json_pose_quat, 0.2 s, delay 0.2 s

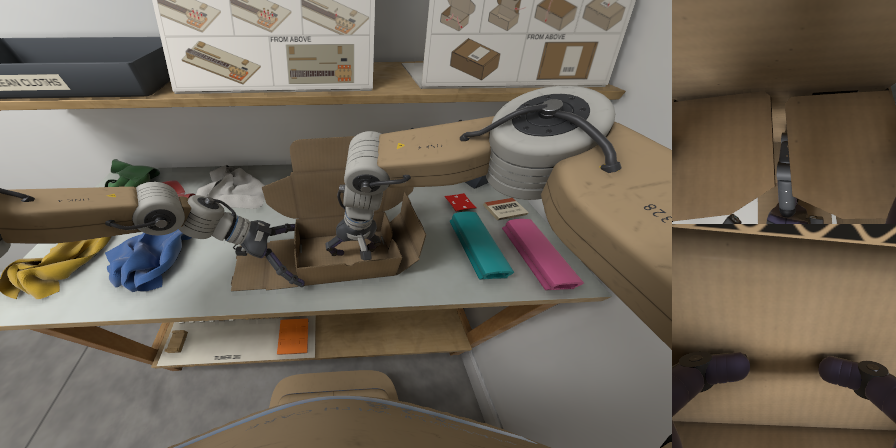R 438 -63 802, 9 2 -100, -11 99 1, 42, tips 0 -29 130, 0 29 131. L 425 69 830, 2 -77 -64, 100 3 0, 126, tips 0 79 142, 0 -81 142. Base. Head -3 49. Camera 105 -2 1308, 66 -3 -75, -5 -100 0
{"right": {"position": [0.438, -0.063, 0.802], "rotation": [0.043, -0.054, 0.998, 0.009], "gripper": 0.042, "thumb": [0.000, -0.029, 0.130], "index": [0.000, 0.029, 0.131]}, "left": {"position": [0.425, 0.069, 0.830], "rotation": [0.304, 0.631, 0.650, -0.295], "gripper": 0.126, "thumb": [0.000, 0.079, 0.142], "index": [0.000, -0.081, 0.142]}, "base": [0.000, 0.000, 0.000], "head": [-0.051, 0.852]}

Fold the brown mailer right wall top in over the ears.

{"right": {"position": [0.436, -0.061, 0.810], "rotation": [0.041, -0.055, 0.998, 0.010], "gripper": 0.048, "thumb": [0.000, -0.031, 0.131], "index": [0.000, 0.033, 0.133]}, "left": {"position": [0.424, 0.065, 0.829], "rotation": [0.309, 0.624, 0.656, -0.292], "thumb": [0.000, 0.070, 0.146], "index": [0.000, -0.060, 0.149]}}
